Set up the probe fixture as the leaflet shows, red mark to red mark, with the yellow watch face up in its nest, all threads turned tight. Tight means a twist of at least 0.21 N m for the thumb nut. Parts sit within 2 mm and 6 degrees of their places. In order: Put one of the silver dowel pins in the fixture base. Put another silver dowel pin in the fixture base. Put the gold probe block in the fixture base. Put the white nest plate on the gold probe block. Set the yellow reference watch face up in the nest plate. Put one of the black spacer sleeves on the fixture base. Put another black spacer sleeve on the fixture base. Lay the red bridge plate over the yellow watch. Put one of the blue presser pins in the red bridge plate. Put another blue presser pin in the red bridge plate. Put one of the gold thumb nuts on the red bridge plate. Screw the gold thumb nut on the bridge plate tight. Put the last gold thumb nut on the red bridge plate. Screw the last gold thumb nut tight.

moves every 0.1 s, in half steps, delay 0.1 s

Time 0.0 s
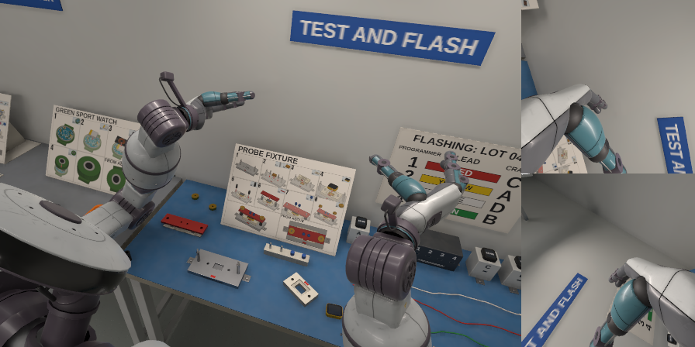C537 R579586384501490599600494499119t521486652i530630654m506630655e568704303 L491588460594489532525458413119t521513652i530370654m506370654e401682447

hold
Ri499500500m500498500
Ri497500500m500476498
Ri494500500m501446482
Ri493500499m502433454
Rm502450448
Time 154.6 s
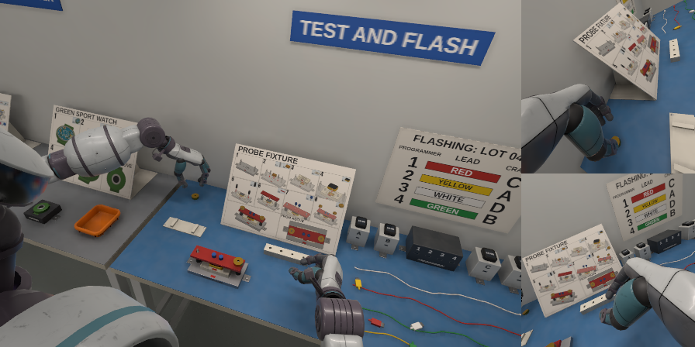C537 R535682392446561559574501567011t521536653i523581655m509554593e535680231 L444689491501600500408500462040t521472653i534412655m509411654e322650427

L502504510
L501500503
L500500500502500501500
hold
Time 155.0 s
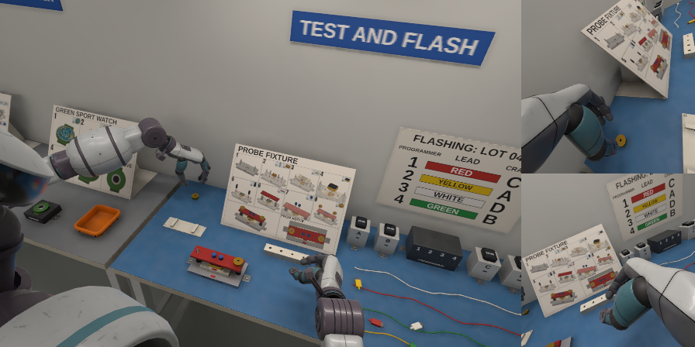C537 R535682392446560559574501567011t521536653i523581655m509554593e535680231 L443691496501600500410501456040t521472653i534412655m509411654e323650427

hold
hold
L499526502499500502500
L498554504
L499572502
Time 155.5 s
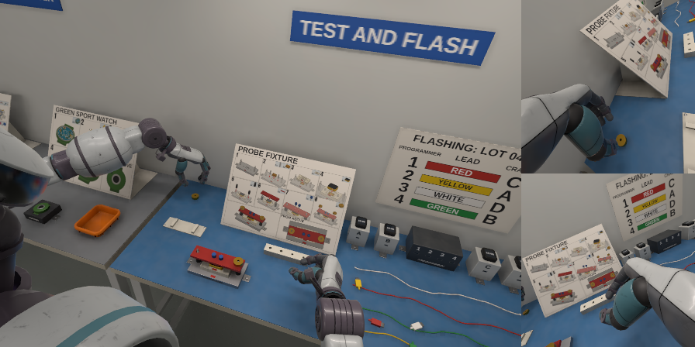C537 R535682392446560559574501567011t521536653i523581655m509554593e535680231 L443691496500600501410501456040t521472653i534412655m509411654e323651427

L499570502
L500558500
L500542500500500500500
L500520500
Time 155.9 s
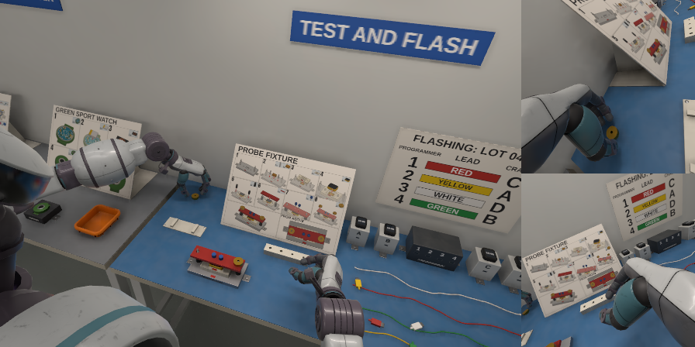C537 R535682392446561559574501567011t521536653i523581655m509554593e535680231 L443706496500600500410500456040t521472653i534412655m509411654e324656425

L500506500
hold
hold
Lt500497500i500504500m500503500
Lt500496500i500505500m500504500
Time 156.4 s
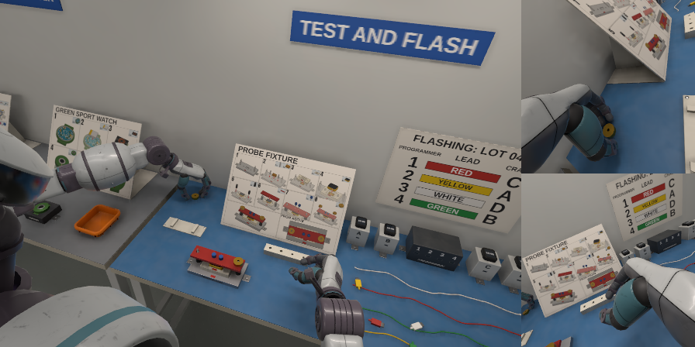C537 R535682392446560559574501567011t521536653i523581655m509554593e535680231 L443709496500600500410500456040t521472653i534412655m509411654e325657424

Lt500496500i500505500m500504500
Lt500497500i500505500m500504500
Lt500497500i500505500m500504500
Lt500497500i500505500m500504500
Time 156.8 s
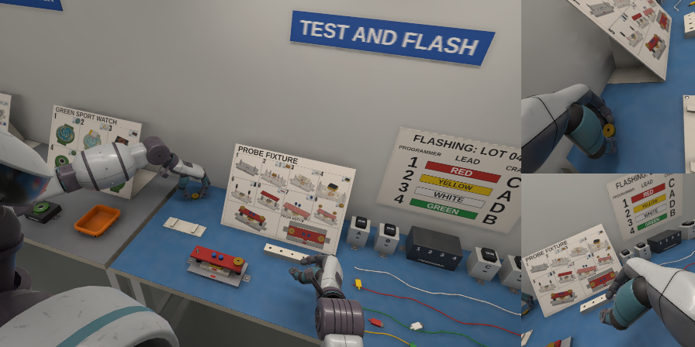C537 R535682392446560559574501567011t521536653i523581655m509554593e535680231 L443709496500600500410500456031t521468653i534418655m509416654e325657424

Lt500497500i500506500m500504500
Lt500497500i500506500m500504500
Lt500501500i500501499m500504500
Li500499499m500504500
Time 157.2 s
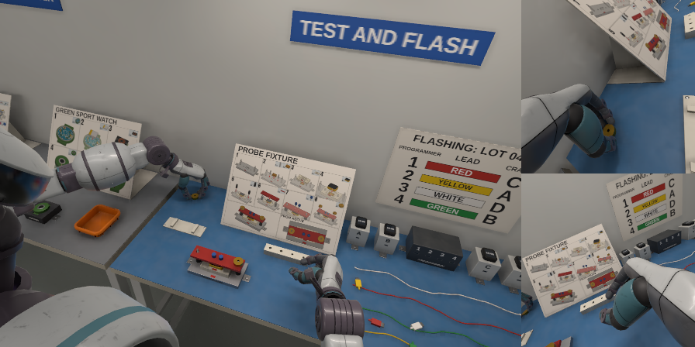C537 R535682392446560559574501567011t521536653i523581655m509554593e535680231 L443709496500600500410500456023t521466653i534423655m509421654e325657424

Lt500499500i499503499m500499500
Lt501494499i499505499m500500499
Lt501491498i499506499m500501499
Lt501493499
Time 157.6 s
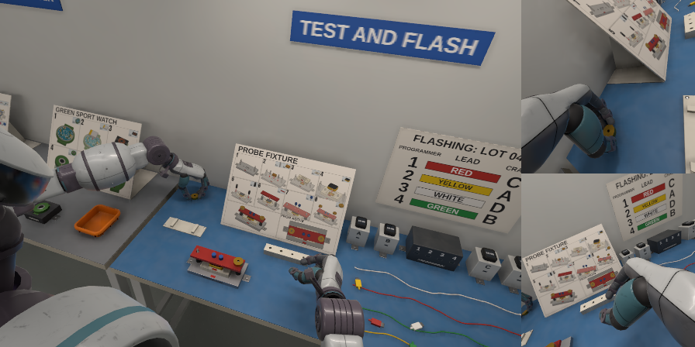C537 R535682392446560559574501567011t521536653i523581655m509554593e535680231 L443709496500600500410500456023t521467653i534424655m509422654e325657424

L500488500t500495499i500504500
L500466500t501494499i500504499
L504452482500504500500t501493499i499505499
L510456450500510500500m500502499e481482502
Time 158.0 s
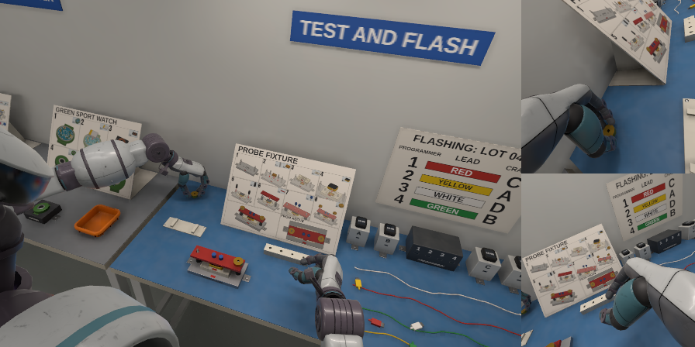C537 R535682392446560559574501567011t521536653i523581655m509554593e535680231 L443705496500600500410500456022t521465653i534424655m509422654e324656425

L518468418500516500500t501492498m500503499e476486495
L521474402500518500500t501491498i499506498
L522478394498520499500m500504499
L524482390498522499500t502491498
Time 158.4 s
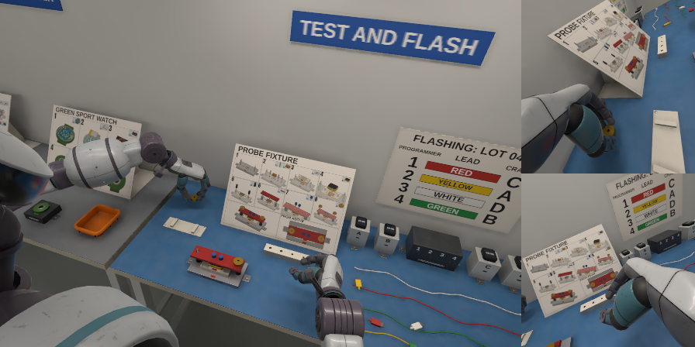C537 R535682392446560559574501567011t521536653i523581655m509554593e535680231 L446698479500600501406500466021t521465653i534424655m509422654e320653424

L524480390498522499500
L524480390497520501500
L523480392497520501500
L523478392497522501500
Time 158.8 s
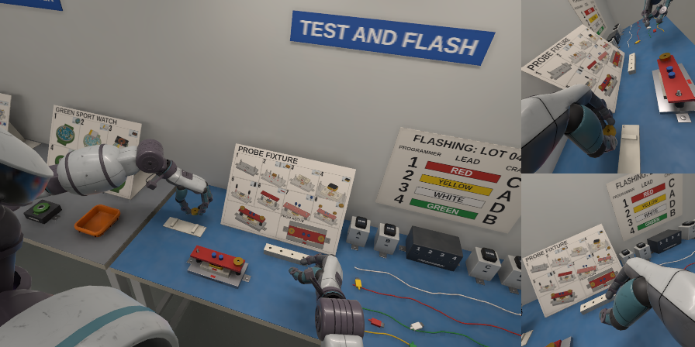C537 R535682392446560559574501567011t521536653i523581655m509554593e535680231 L450694459500600501402500478021t521465653i534425655m509423654e317654422

L523478392497522501500
L524478390498522499500
L524480390498520499500e515506505
L523482392497520501500
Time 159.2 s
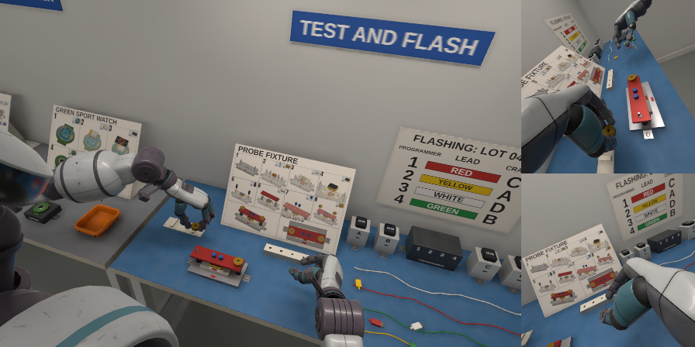C537 R535682392446560559574501567011t521536653i523581655m509554593e535680231 L456689434500600501400500495021t521465653i534425655m509423654e318655422

L520492412497518501500
L512510444497512501500
L505518474
L502512490498502499500
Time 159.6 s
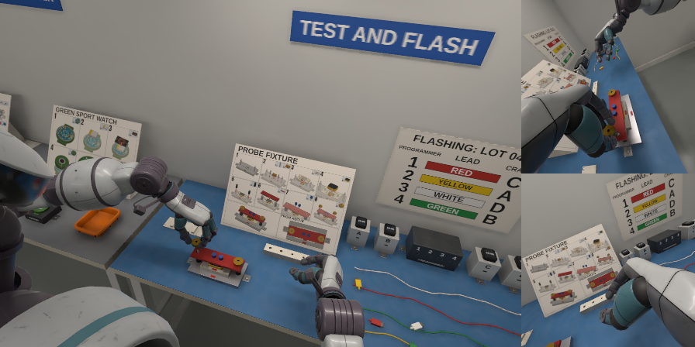C537 R535682392446560559574501567011t521536653i523581655m509554593e535680231 L459689418500600500400500506021t521465653i534424655m509423654e322657423

hold
hold
hold
hold
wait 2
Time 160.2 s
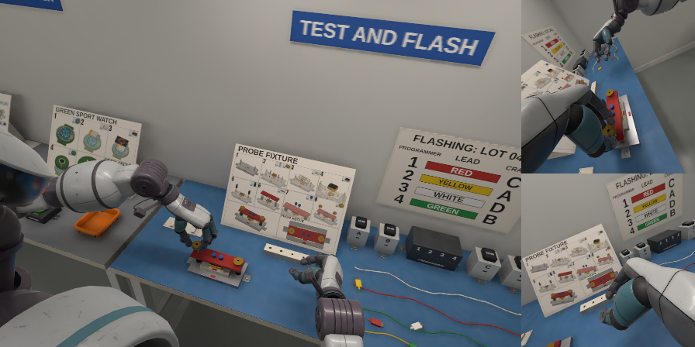C537 R535682392446560559574501567011t521536653i523581655m509554593e535680231 L459690417500600500400500506021t521465653i534424655m509423654e322658422

L501502498
L502504496499500497500
L502506496
L501506498
L500508500
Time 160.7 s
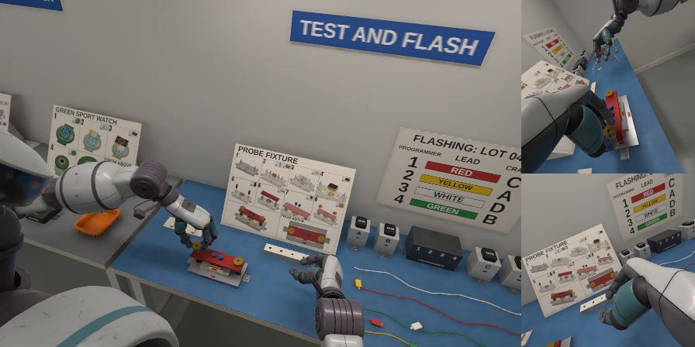C537 R535682392446560559574501567011t521536653i523581655m509554593e535680231 L459690417501600499400501506021t521465653i534424655m509423654e322659422

L500508500
L500510500
L500512500
hold
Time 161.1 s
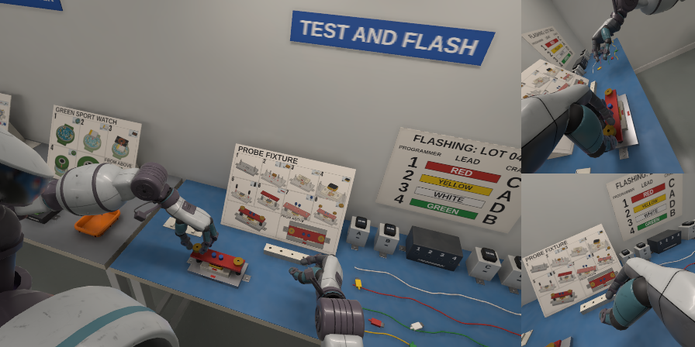C537 R535682392446560559574501567011t521536653i523581655m509554593e535680231 L459692417501600499400501506021t521465653i534425655m509423654e322659421

hold
hold
L500500500500512500500
L500500500500526500500
L500500500500536500500
